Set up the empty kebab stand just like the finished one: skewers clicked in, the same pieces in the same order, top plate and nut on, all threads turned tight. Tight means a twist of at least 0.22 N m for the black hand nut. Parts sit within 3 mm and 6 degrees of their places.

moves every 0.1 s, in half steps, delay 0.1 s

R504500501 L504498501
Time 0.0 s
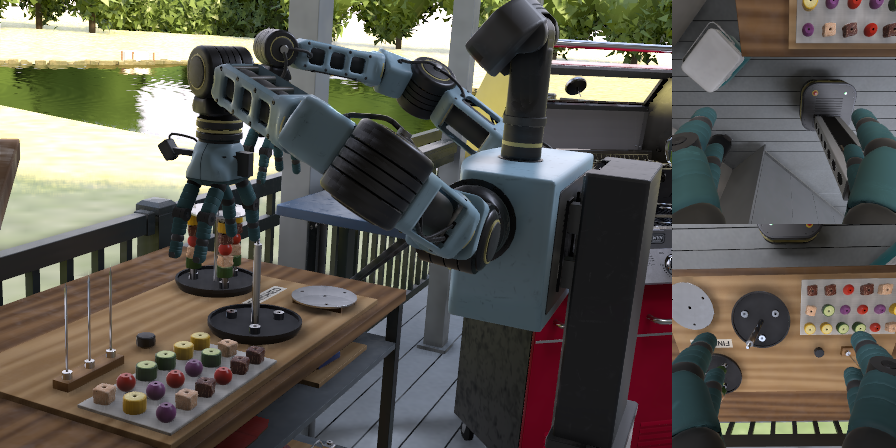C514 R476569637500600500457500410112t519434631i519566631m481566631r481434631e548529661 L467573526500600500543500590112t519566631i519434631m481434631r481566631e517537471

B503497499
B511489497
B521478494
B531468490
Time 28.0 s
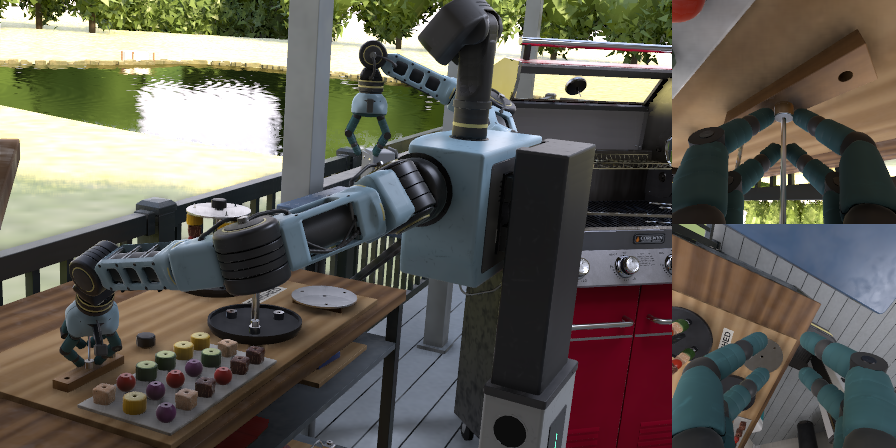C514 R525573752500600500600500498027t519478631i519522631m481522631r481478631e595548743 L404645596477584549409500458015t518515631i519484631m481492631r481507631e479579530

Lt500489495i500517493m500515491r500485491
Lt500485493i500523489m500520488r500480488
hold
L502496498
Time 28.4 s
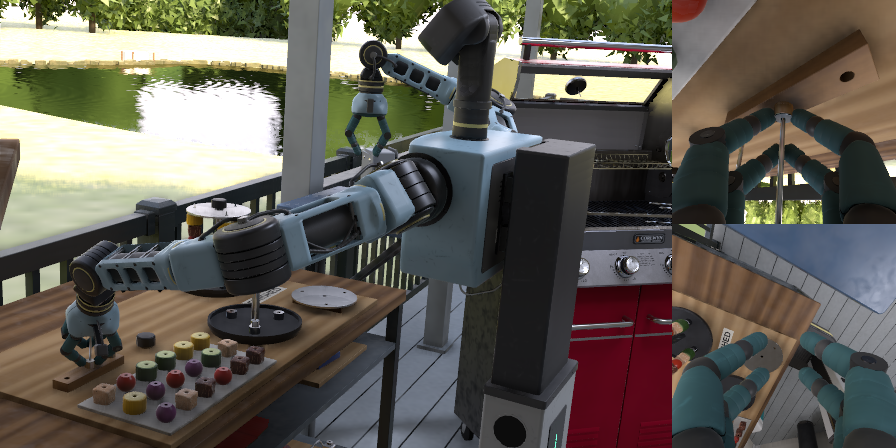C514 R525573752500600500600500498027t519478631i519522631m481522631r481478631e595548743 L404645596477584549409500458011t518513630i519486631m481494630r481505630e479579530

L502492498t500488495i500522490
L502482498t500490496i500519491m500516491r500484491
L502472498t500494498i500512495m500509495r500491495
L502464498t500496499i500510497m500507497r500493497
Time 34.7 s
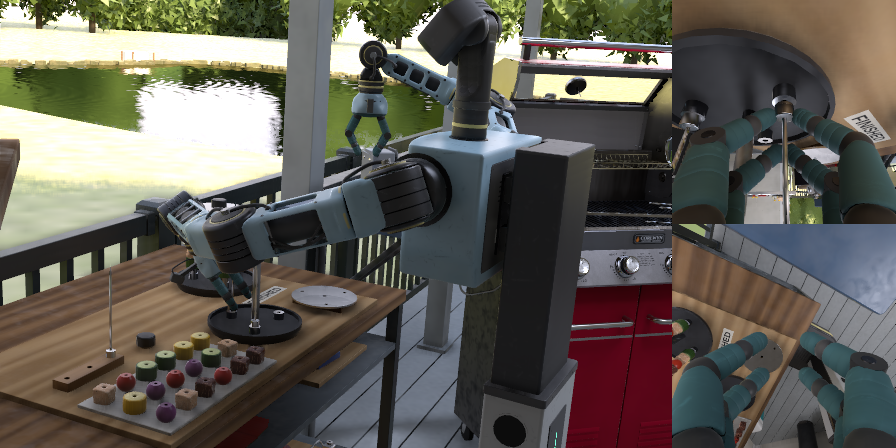C514 R525573752500600500600500498027t519478631i519522631m481522631r481478631e595548743 L460642668552583522464498593012t518514631i519486630m481494630r481506630e468589588

L500502498
hold
hold
Lt500493497i500512496m500510495r500490495
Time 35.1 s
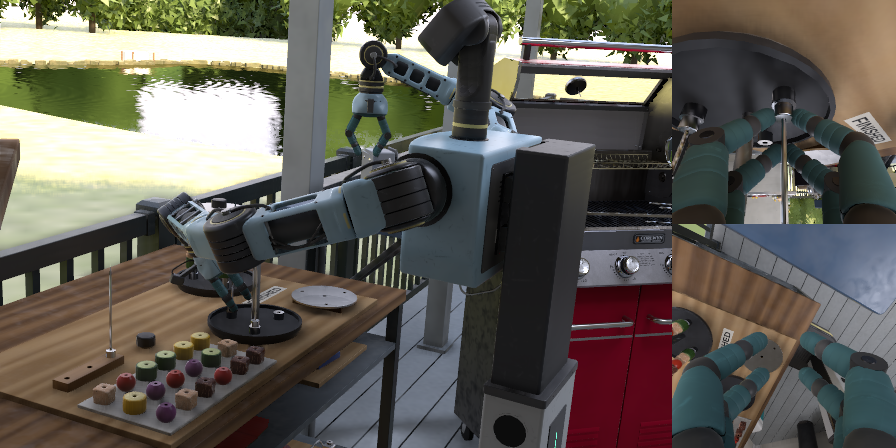C514 R525573752500600500600500498027t519478631i519522631m481522631r481478631e595548743 L460642668552583522464498593012t518513631i519486630m481494630r481506630e468589588

Lt500491497i500514495m500512494r500488494
Lt500493497i500512496m500510495r500490495
Lt500498500i500504499m500503499r500497499
Lt500501500i500499500m500499500r500501500
Lt500503500i500497500m500497500r500503500
Lt500503500i500496500m500497500r500503500
hold
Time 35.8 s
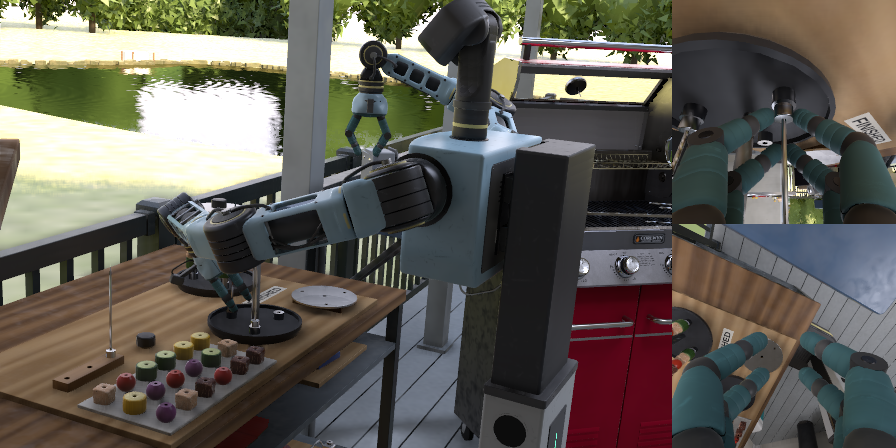C514 R525573752500600500600500498027t519478631i519522631m481522631r481478631e595548743 L460642668552583522464498593015t518515631i519484631m481492630r481507630e468589588

L503498496t500501500i500499500m500493500r500507500
Li500502500r500507500
Lm500494500r500506500
L500492498498500502500m500497501r500504501
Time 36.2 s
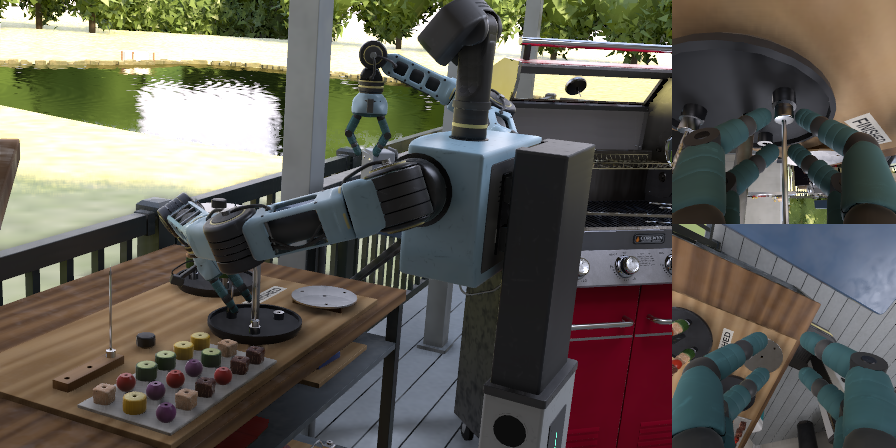C514 R525573752500600500600500498027t519478631i519522631m481522631r481478631e595548743 L460642668552583522464498593019t518517631i519482631m481487630r481513630e468589588

L500484498496500501500t500496501i500504501m500503501r500497501
L500478498m500503501
L500476498t500495500i500504500m500505500r500495500
L501480496t501499500i500500499m500505500r500494500
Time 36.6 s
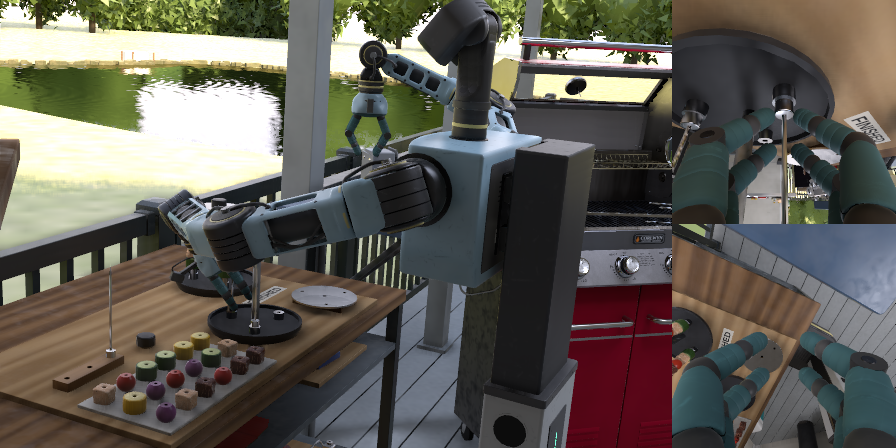C514 R525573752500600500600500498027t519478631i519522631m481522631r481478631e595548743 L460641668551584520464499593014t518515632i519485631m481486631r481514631e468588589

Li500499500m500505500r500494500
Lt500501500m500505500r500495500
L500500498m500505500r500495500
L500506498t500495498i500505498m500505498r500495498
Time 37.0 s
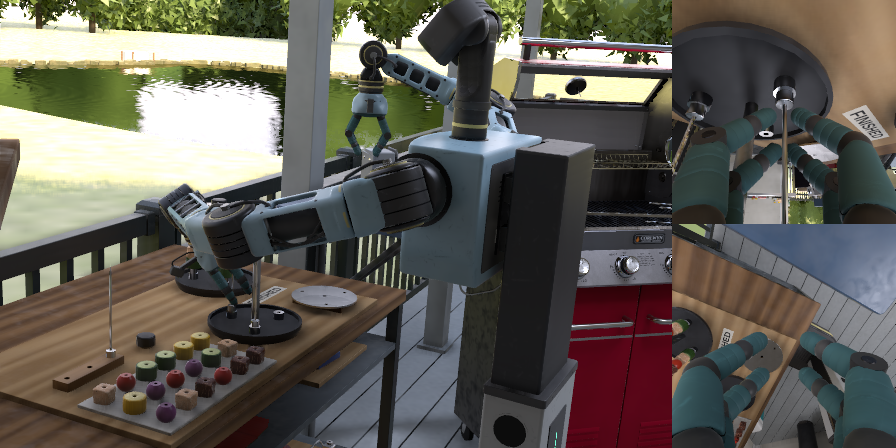C514 R525573752500600500600500498027t519478631i519522631m481522631r481478631e595548743 L460638668551584520464500593012t519513632i519486631m481492631r481507631e467587588

L502512498t500489496i500514494m500512493r500487493
L502518498t500495500i500505500m500503499r500498499
L503518496t500500501i500499501m500502500
L503520496t500499499i500504499m500508497r500492496
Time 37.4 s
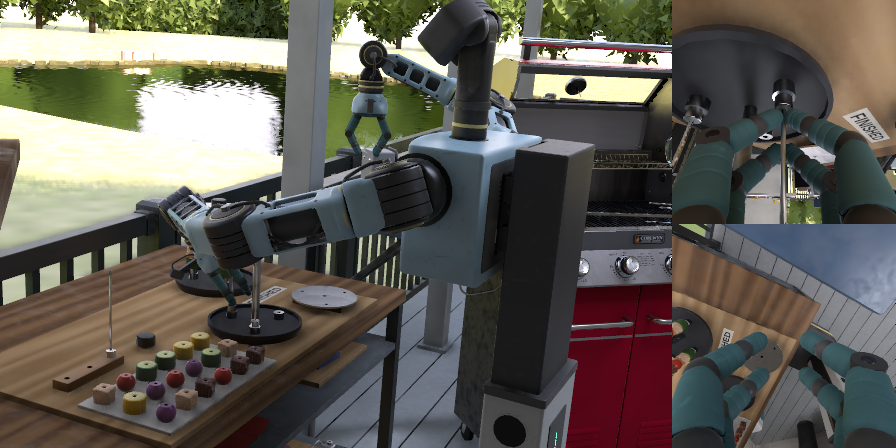C514 R525573752500600500600500498027t519478631i519522631m481522631r481478631e595548743 L460640668551584520464500593000t518508630i519491629m481493631r481505631e468588589

L505524497t500493496i500512494m500517491r500483491
L502524498t500489494i500518491m500522487r500477487
hold
L502522498
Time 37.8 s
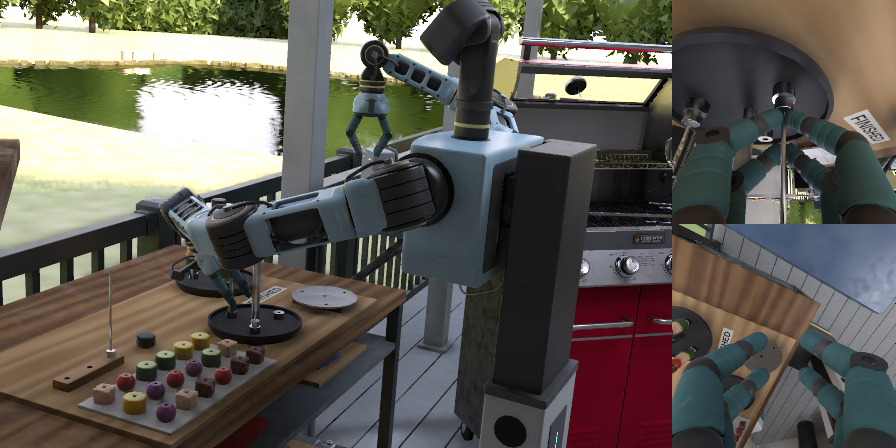C514 R525573752500600500600500498027t519478631i519522631m481522631r481478631e595548743 L460640668550584520464499593000t518508629i519491629m481494631r481505631e468588589

Li500517492
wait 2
L501510496t501491496i500515493m500518489r500482489
L501500496t501500499i500504498m500505495r500495495
L501494496t501510502i500492502m500490500r500511500
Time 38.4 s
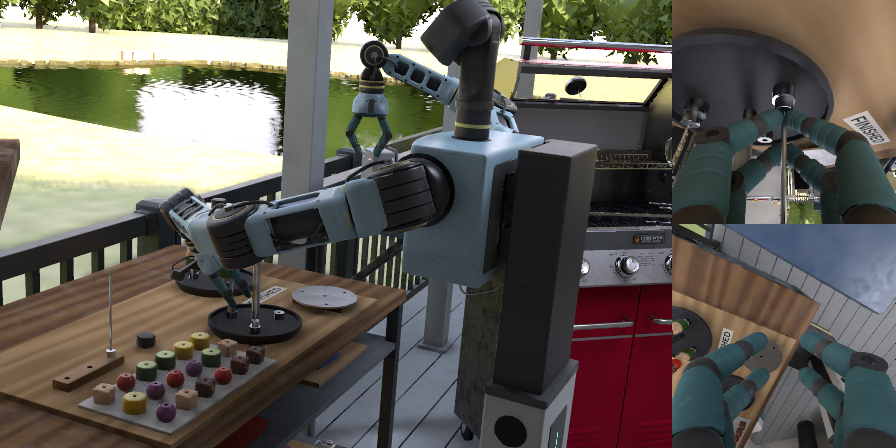C514 R525573752500600500600500498027t519478631i519522631m481522631r481478631e594548743 L460641668550584520464500593000t518508629i519491629m481494630r481505631e468588590

L501490496t501513503i500488503m500485501r500516501
L501488496t500514503i500486503
L501488496t500506501
L487482490i500496500
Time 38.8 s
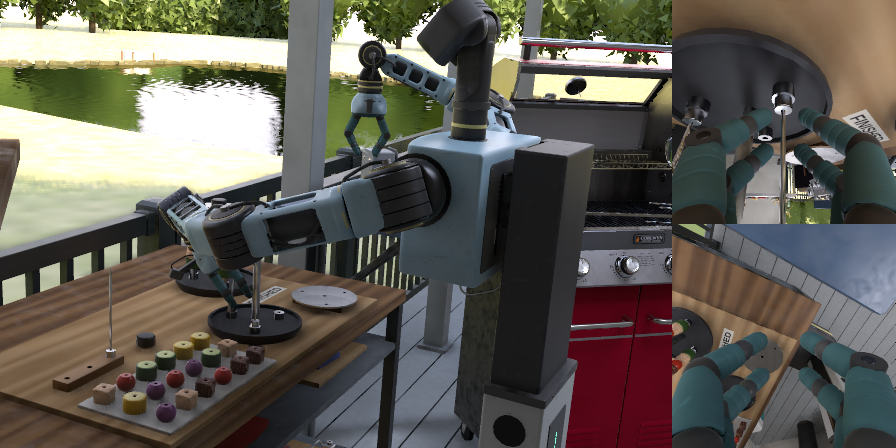C514 R524573752500600500600500498027t519478631i519522631m481522631r481478631e595548743 L460640668551584520464500593025t519521632i519480631m481481631r481519631e468588589

L468474483m500498500r500502500
L443462473
L429454461500504500500m500499500r500501500
L432454443500520500500
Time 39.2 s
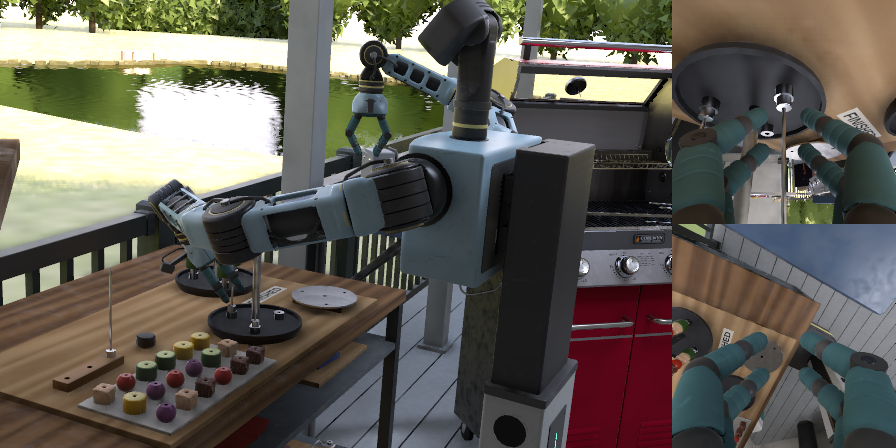C514 R525573752500600500600500498027t519478631i519522631m481522631r481478631e595548743 L454635666551584520464500593028t519522632i519478631m481479631r481521631e467585589

L448460426500538502500
L473474411500560502500
L493486400500572502500
L504494393498580500500
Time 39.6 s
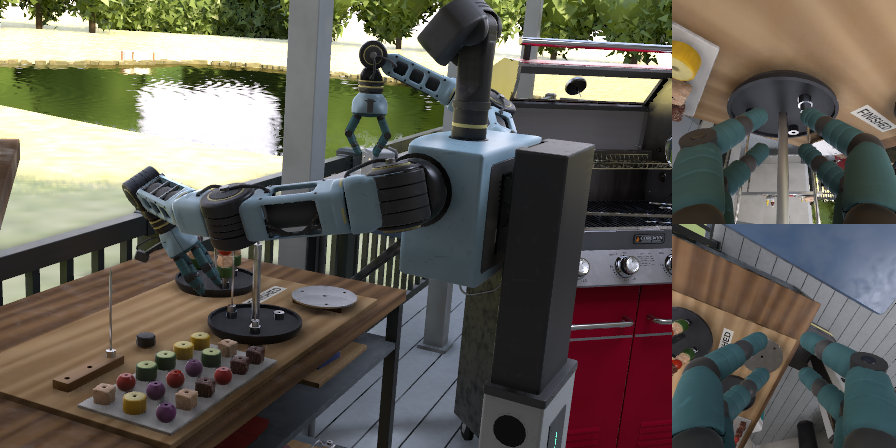C514 R525573752500600500600500498027t519478631i519522631m481522631r481478631e595548743 L445629654554584509485499599028t519522631i519478631m481478631r481522631e466580590

L506498394498584500500e490474474
L499502399498584500500e489460478
L491506408498584500500e490452488
L479508422498584498500e497456506
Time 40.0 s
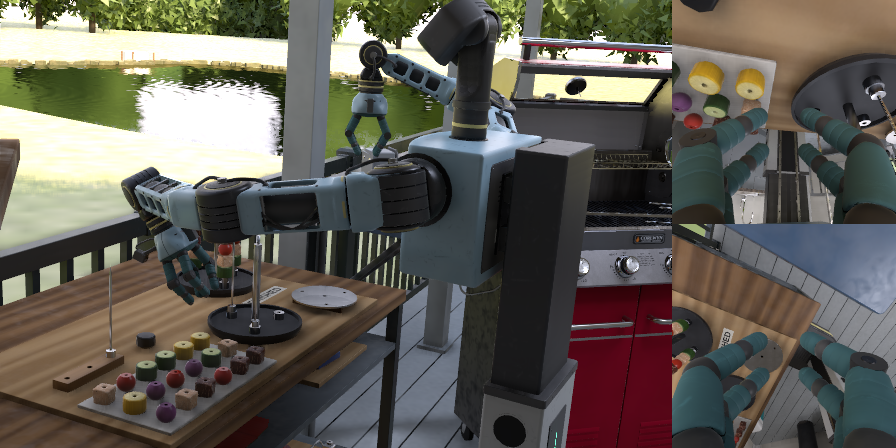C514 R525573752500600500600500498027t519478631i519522631m481522631r481478631e595548743 L445629637551584484530500595028t519522631i519478631m481478631r481522631e464576586

L471510439498584498500e500464524
L460512454500584500500e504472531
L453514461500584500500
L449514464500584500500
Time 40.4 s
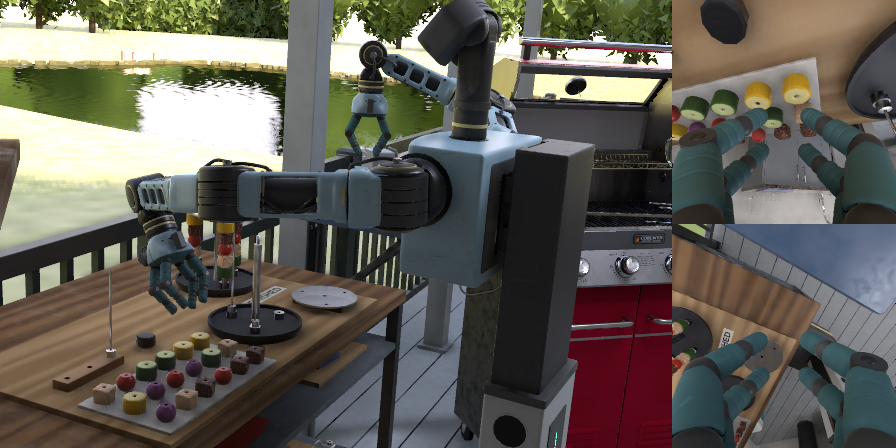C514 R525573752500600500600500498027t519478631i519522631m481522631r481478631e595548743 L439631627539584462570499571028t519522631i519478631m481478631r481522631e463570587

L446516466500584500500
L446518466500584502500
L446518466500584502500
L446518466500584502500
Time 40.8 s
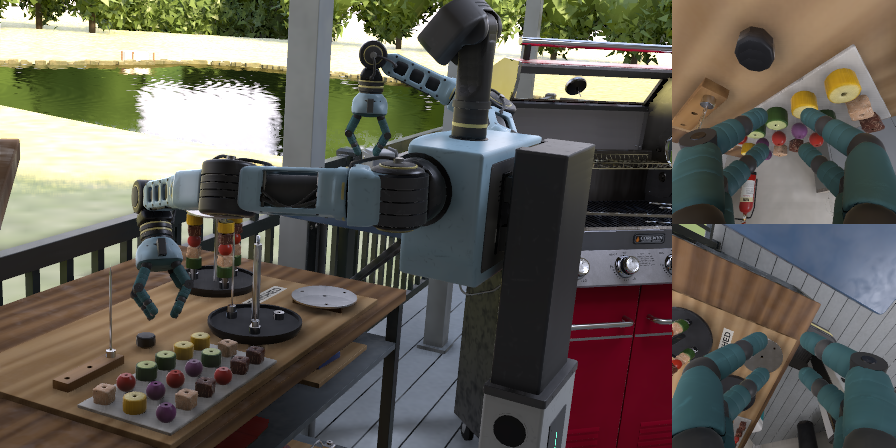C514 R525573752500600500600500498027t519478631i519522631m481522631r481478631e595548743 L430634621518584448595499531028t519522631i519478631m481478631r481522631e464568589

L447518464500582500500
L446518466500582500500
L448516466500578500500
L458514472500566500500
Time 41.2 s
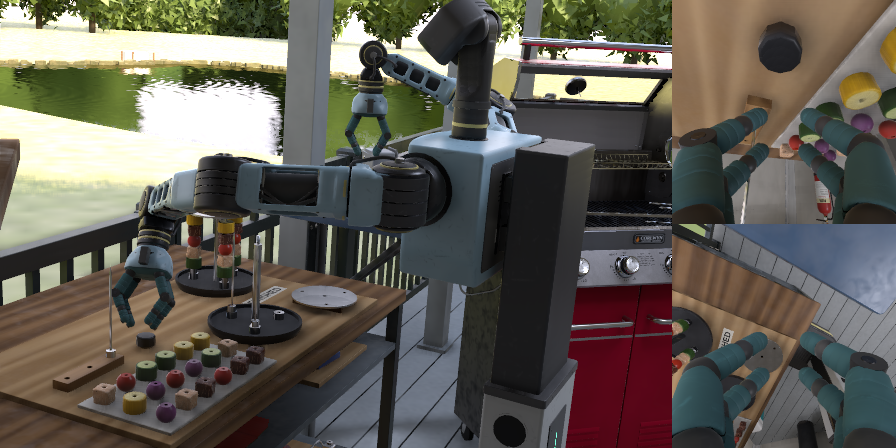C514 R525573752500600500600500498027t519478631i519522631m481522631r481478631e595548743 L420637616492584446599500485028t519522631i519478631m481478631r481522631e463567584

L467510477500550500500
L482506485500530500500
hold
hold
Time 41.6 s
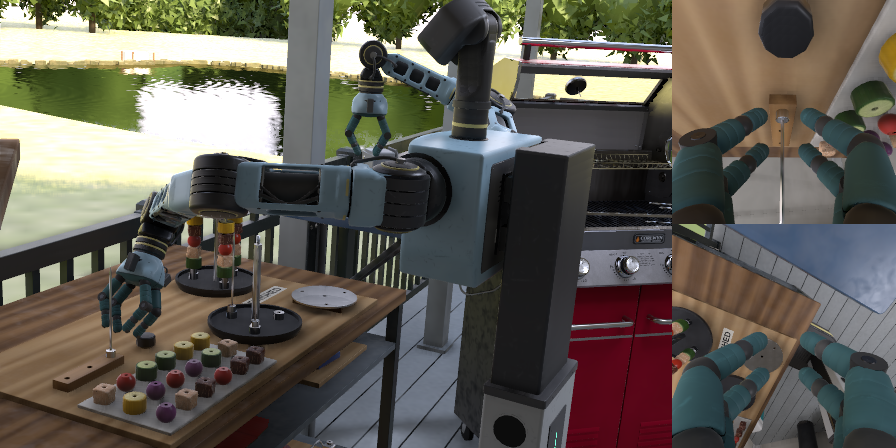C514 R525573752500600500600500498027t519478631i519522631m481522631r481478631e595548743 L414639613478584450591499459028t519522631i519478631m481478631r481522631e462565578

hold
hold
L495510481t500499500i500501500m500501500r500499500
L489520468502500500500
L482528455
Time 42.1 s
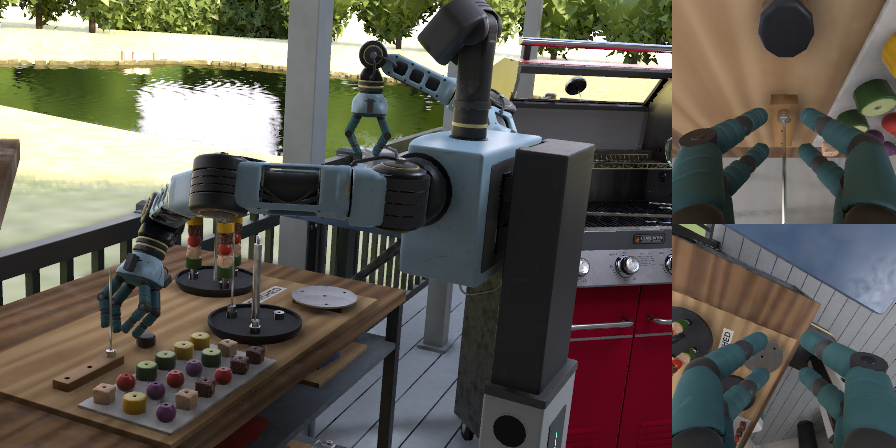C514 R525573752500600500600500498027t519478631i519522631m481522631r481478631e595548743 L414639613477584450591499458027t519521631i519478631m481478631r481522631e462565578

L481528453
L482524455
L485516461
L492510475
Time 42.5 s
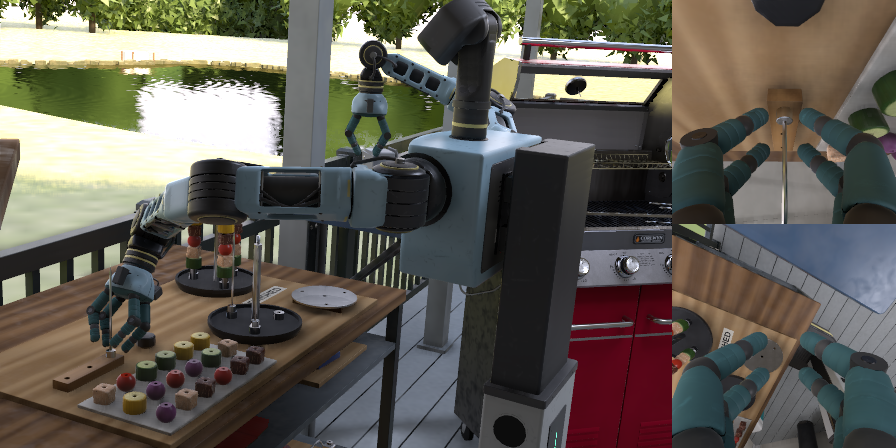C514 R525573752500600500600500498027t519478631i519522631m481522631r481478631e595548743 L411644606477584451591500458026t519521631i519479631m481479631r481521631e462567574

hold
hold
Lt500494500i500504500m500505500r500495500
L502498498
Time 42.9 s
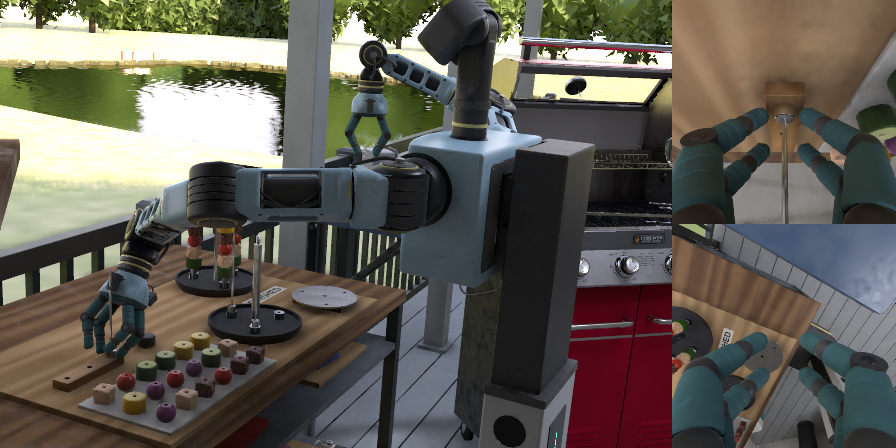C514 R525573752500600500600500498027t519478631i519522631m481522631r481478631e595548743 L409645603477584451591500458026t519521631i519479631m481479631r481521631e462568572

Lt500494500i500504500m500505500r500495500
Lt500494500i500504500m500505500r500495500
Lt500499499i500504500m500505500r500495500
Li500504500m500505500r500495500
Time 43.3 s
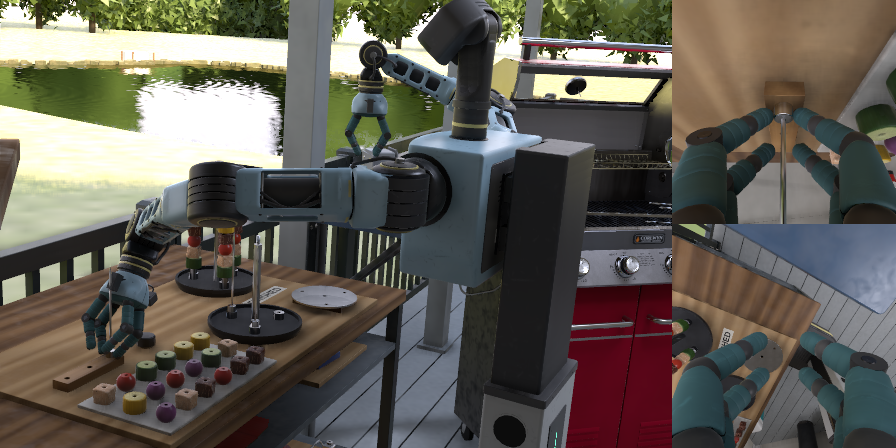C514 R525573752500600500600500498027t519478631i519522631m481522631r481478631e595548743 L410645603477584451591500458016t519515632i519483631m481485631r481515631e462568572

Li500499500m500505500r500495500
Li500499500m500505500r500495500
Lt500499500m500505500r500495500
Lm500505500r500495500
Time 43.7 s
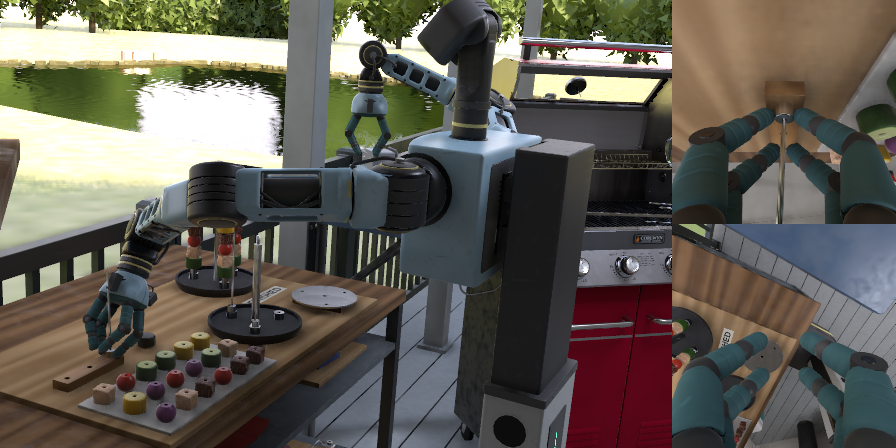C514 R525573752500600500600500498027t519478631i519522631m481522631r481478631e595548743 L410645603477584451591500458016t519516631i519484631m481490631r481509631e462568572

Lt500496499i500506498m500505498r500495498
Lt500491496i500515494m500512493r500488493
Lt500485493i500522490m500519488r500481488
Li500523489m500519488r500480488
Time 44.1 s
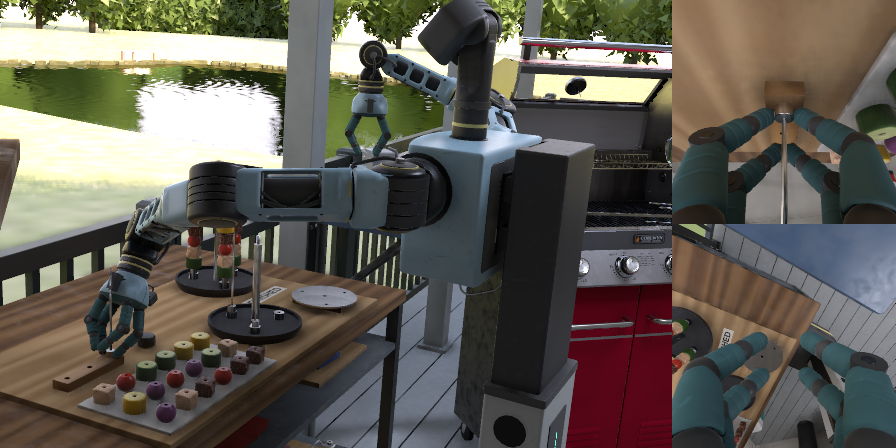C514 R525573752500600500600500498027t519478631i519522631m481522631r481478631e595548743 L410645603477584451591500458015t519516631i519484631m481494631r481506631e462568572

Lr500481489
L502496498
L502490498
L502480498
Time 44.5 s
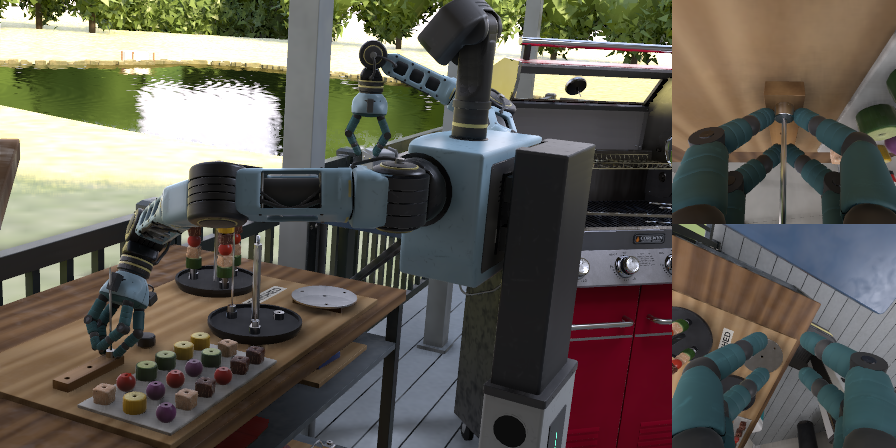C514 R525573752500600500600500498027t519478631i519522631m481522631r481478631e595548743 L410645603477584451591500458015t519515631i519485631m481495630r481505630e462568572

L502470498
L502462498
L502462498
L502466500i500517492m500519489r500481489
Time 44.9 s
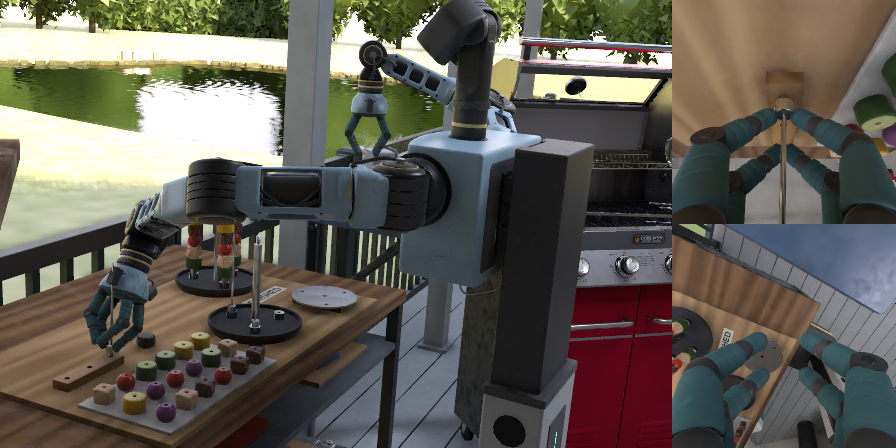C514 R525573752500600500600500498027t519478631i519522631m481522631r481478631e595548743 L409641602477584451591500458004t519510629i519490629m481495630r481505630e462566571

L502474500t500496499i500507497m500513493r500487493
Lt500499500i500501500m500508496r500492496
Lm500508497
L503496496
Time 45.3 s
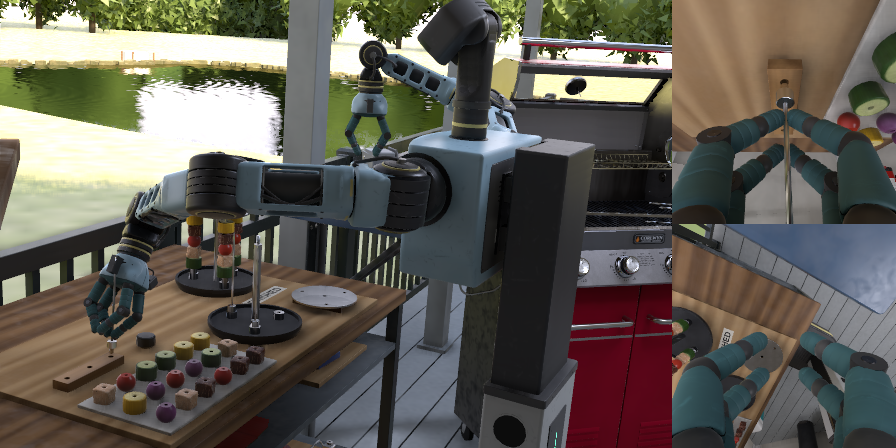C514 R525573752500600500600500498027t519478631i519522631m481522631r481478631e595548743 L410637603477584451591500458000t519509629i519493628m481494630r481506630e462564570

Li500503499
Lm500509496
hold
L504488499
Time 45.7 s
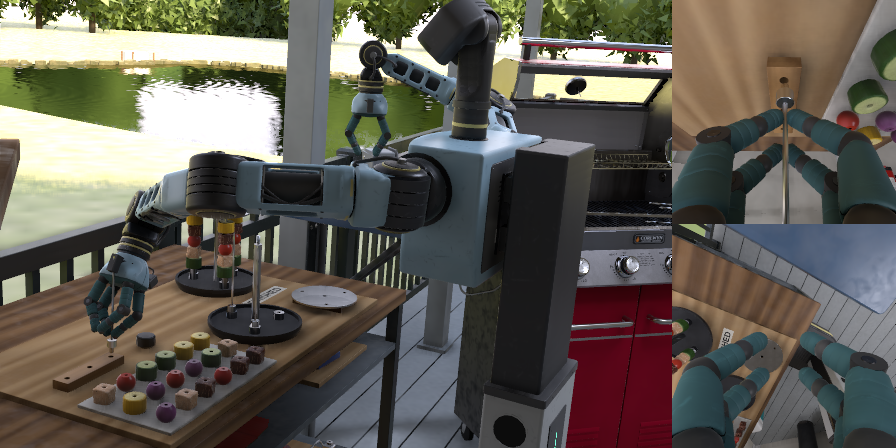C514 R525573752500600500600500498027t519478631i519522631m481522631r481478631e595548743 L410636603477584451591500458001t519509629i519492629m481494630r481506630e462563569

L510470498
L533456499
L565452497
L600456495t500497499i500505498m500510495r500490495
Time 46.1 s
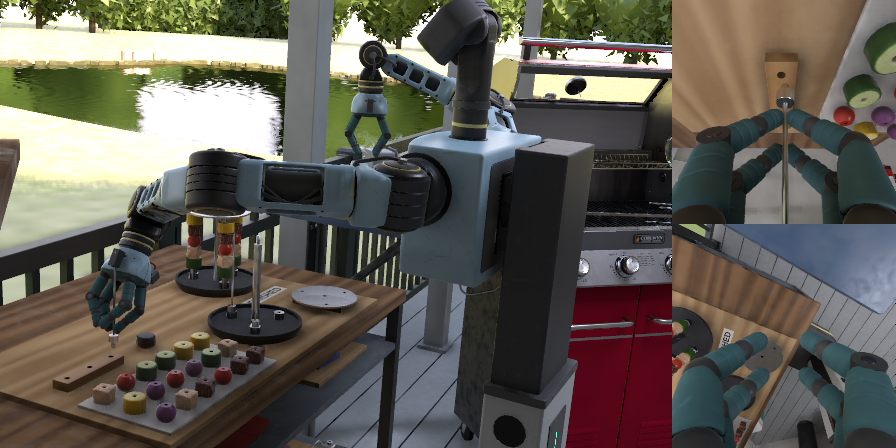C514 R525573752500600500600500498027t519478631i519522631m481522631r481478631e595548743 L411633603477584451591500458001t519509629i519492629m481494630r481506630e462562568

L623464488t500496499i500507497m500512494r500488494
L636472482498500500500t500494498i500509496m500514493r500486493
L639484474t500493497i500511495m500516491r500484491
L640490468t500492496i500512494m500518490r500482490
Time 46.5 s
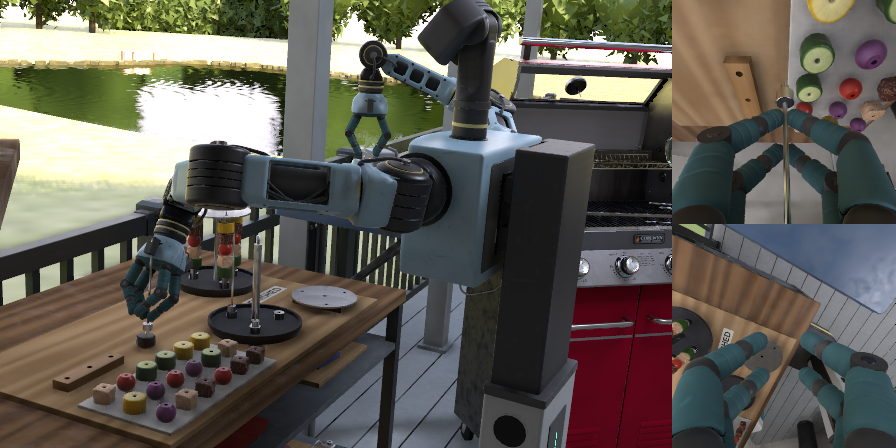C514 R525573752500600500600500498027t519478631i519522631m481522631r481478631e595548743 L429627601476584451590501457000t519509629i519493628m481494630r481506630e464558558

L640496466t500491496i500514493m500520489r500480489
L642498472
L641500487t500491496r500479489
L638502510500500498500t500493497i500512494m500521489e491494531
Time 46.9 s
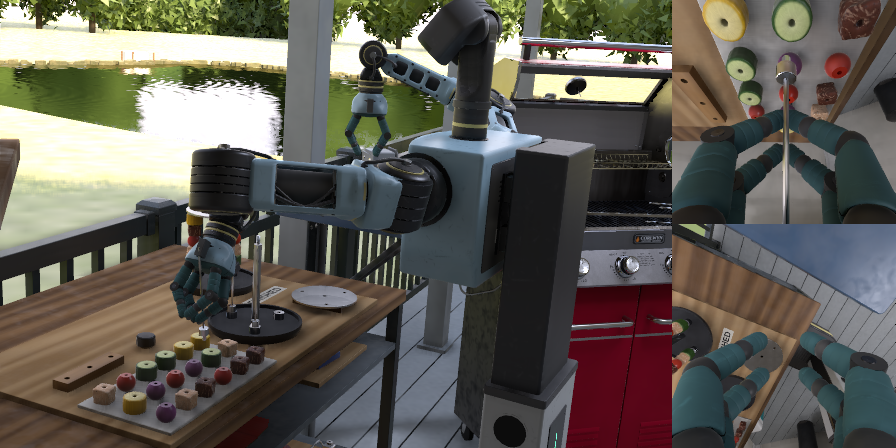C514 R525573752500600500600500498027t519478631i519522631m481522631r481478631e595548743 L451626597476584451590501457000t519506628i519497627m481495630r481505630e466558550

L632502540500502498500t500502503i500496504m500501501r500499501e479480572
L617502568500504498500i500494504e476464620
L599502594498504498500t500500502i500492503e478466648
L583502611498504498500t500497501r500499500e490462662
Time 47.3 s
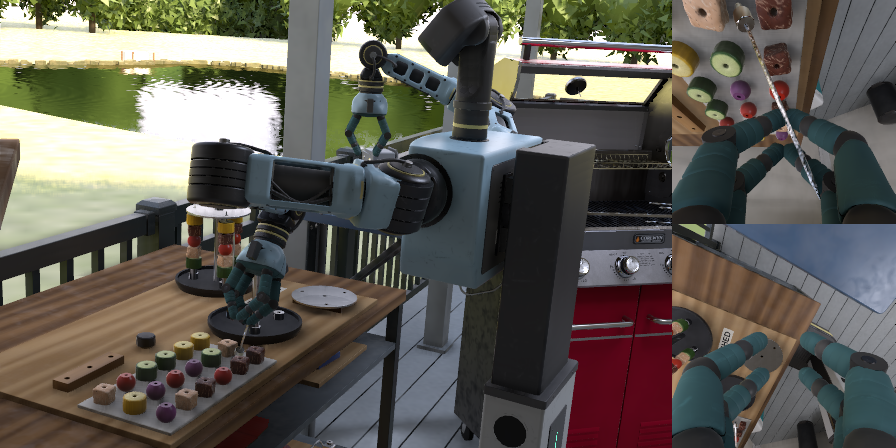C514 R525573752500600500600500498027t519478631i519522631m481522631r481478631e594548743 L472626601475584452590501456000t519508630i519494630m481493632r481507632e464556558

L570502617500504498500t500499500i500502500m500505498r500495498e505474658
L550502588t500494497i500513495m500514493r500485493
L529502549t500489494i500522490m500522488r500477488
L512502516502502498500t500487493i500522488m500524486r500476486
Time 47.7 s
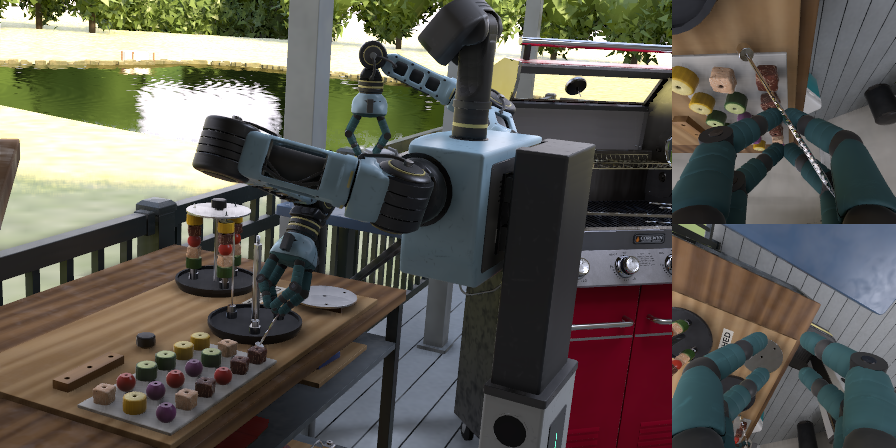C514 R525574752500600500600500498027t519478631i519522631m481522631r481478631e595548743 L484626619474583451588500453000t519506630i519493630m481494632r481506632e464551583

Lt500488494i500519490m500523487r500477487
Lt500488493i500520489m500524486r500477486
hold
hold
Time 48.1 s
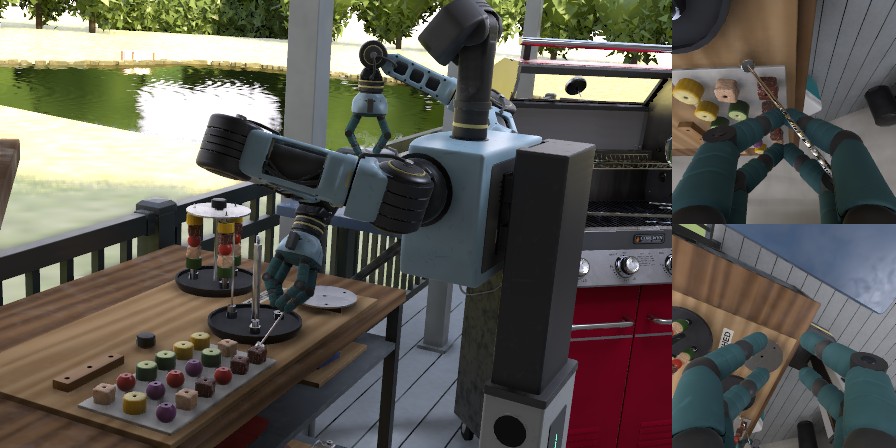C514 R525573752500600500600500498027t519478631i519522631m481522631r481478631e595548743 L485626621474584452588500453000t519505630i519495630m481495631r481505631e464551586

L495498491t500488494
L487496480i500519490m500523487r500478487
L478494470t500493497i500513494m500516492r500484492
L475494466t500494498i500511495m500515493r500485493
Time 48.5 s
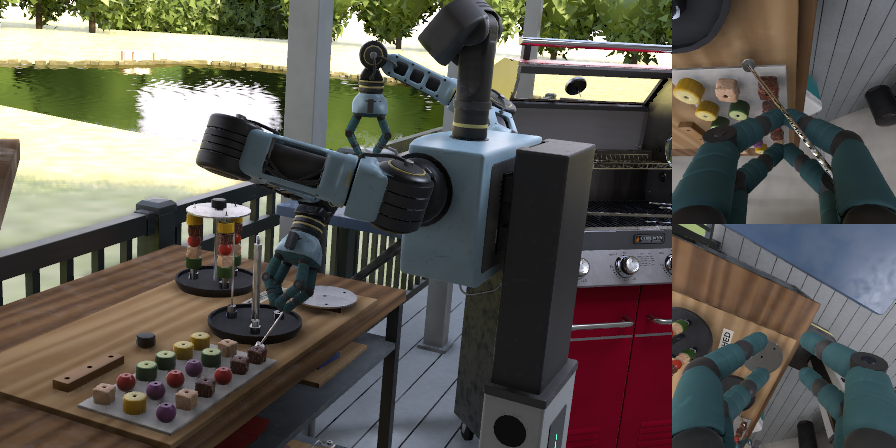C514 R525574752500600500600500498027t519478631i519522631m481522631r481478631e595548743 L485626620474584452588500453000t519505630i519495630m481495631r481505631e464551585

L473494466t500492496i500513493m500517491r500483491
L475494466t500490495i500516491m500520489r500481489
L472494468t500489494i500518490m500522488r500479488
L470496469t500487494i500520489m500524486r500477486
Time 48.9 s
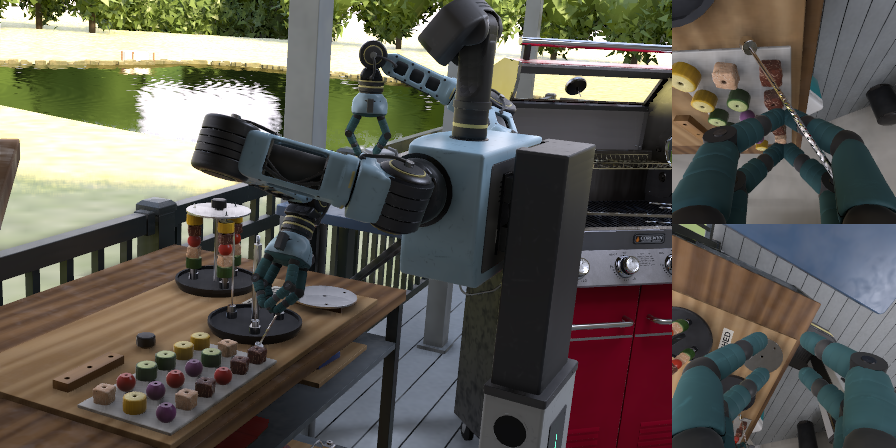C514 R525573752500600500600500498027t519478631i519522631m481522631r481478631e595548743 L480625615474584452588500453000t519506630i519495630m481495631r481505632e463550578

L466496473
L461498478500504500500t500492496i500514493m500518490r500482490
L454498485502506498500t500499499i500504498m500507496r500493496
L451498491502510498500t500501499i500501499m500505497r500495497
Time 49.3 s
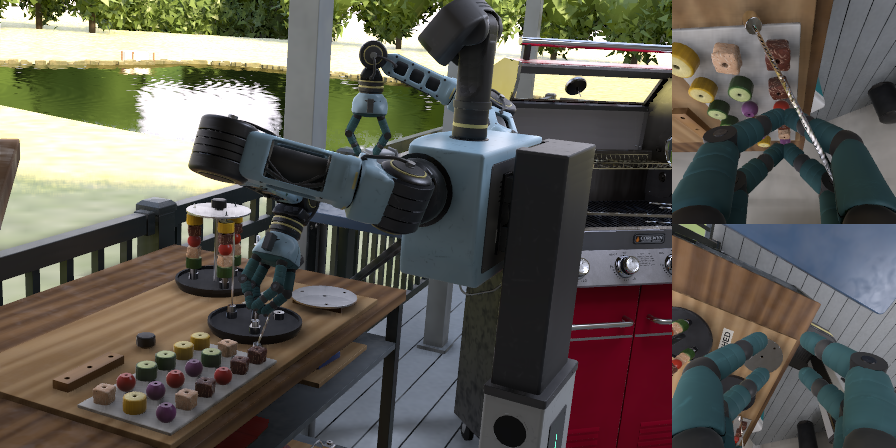C514 R525573752500600500600500498027t519478631i519522631m481522631r481478631e595548743 L475625611474584452588500452000t519505630i519495630m481495631r481505631e464550571

L448500494504510499500m500505497r500495497
L448500496504510499500m500505498
L457502502504512501500t500499500r500495498
L471506508502516500500m500505498
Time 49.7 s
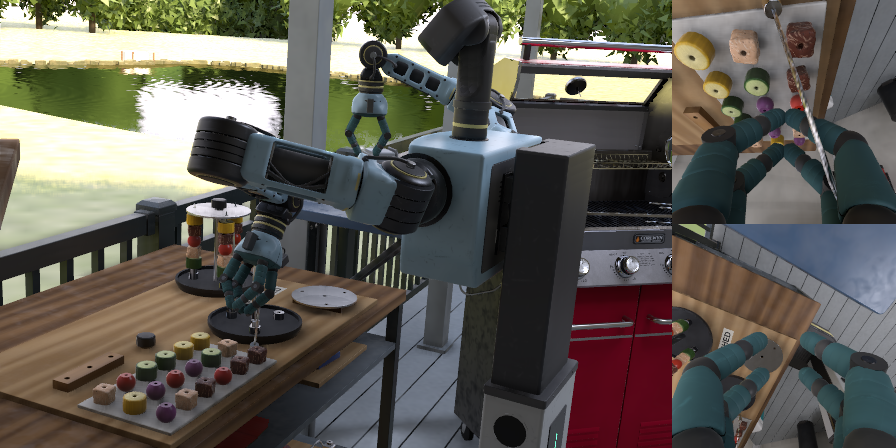C514 R525573752500600500600500498027t519478631i519522631m481522631r481478631e595548743 L466625610473585455585500448000t519508630i519494630m481494631r481506631e464550566

L484510516502522500500t500498500
L495512519500524500500m500505497
L501514522500526500500i500502499r500496497
L503516521500524500500t500498499i500503499m500506497r500494497
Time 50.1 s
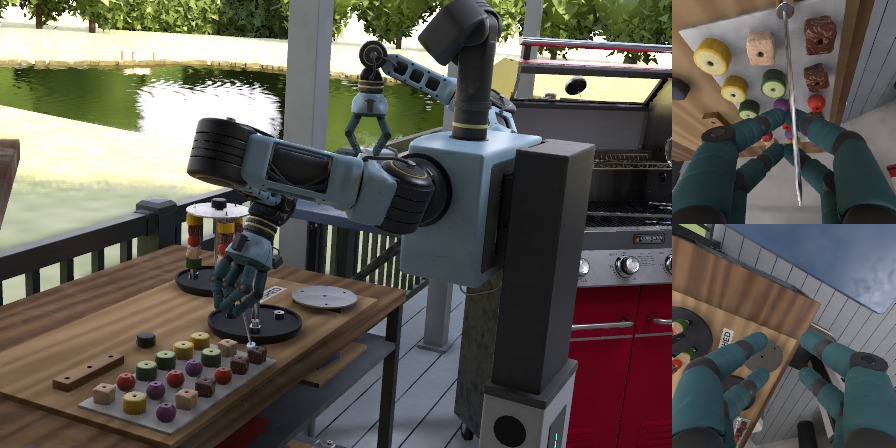C514 R525573752500600500600500498027t519478631i519522631m481522631r481478631e595548743 L462626612469586459579500439000t519507630i519494630m481494631r481506631e464550566

L505518521500526500500t500493497i500511495m500514493r500486493
L505520519502526500500t500488494i500517490m500522487r500478487
L508522517502526500500i500516491m500523487r500477487
L508522515502524500500
